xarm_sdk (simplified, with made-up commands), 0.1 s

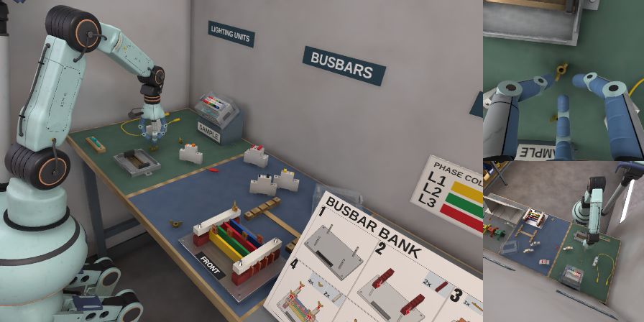R 392 147 58, 0 0 -100, 40 92 0, 29, tips 0 -23 147, 20 11 147, -19 11 147. Base. Camera -172 -923 654, 61 61 -50, 74 -66 9
arm.set_servo_cartesian([392.0, 147.3, 57.5, -179.8, 0.2, 156.5])
arm.set_gripper_position(176)
arm.move_thumb(0.0, -23.1, 146.8)
arm.move_index(19.7, 11.5, 146.6)
arm.move_middle(-19.4, 11.2, 146.8)
base.move(0.0, 0.0, 0.0)

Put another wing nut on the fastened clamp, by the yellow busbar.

arm.set_servo_cartesian([388.9, 145.4, 49.5, -179.8, 0.2, 156.4])
arm.set_gripper_position(180)
arm.move_thumb(0.0, -23.2, 146.8)
arm.move_index(20.3, 12.0, 147.0)
arm.move_middle(-19.6, 11.4, 147.0)
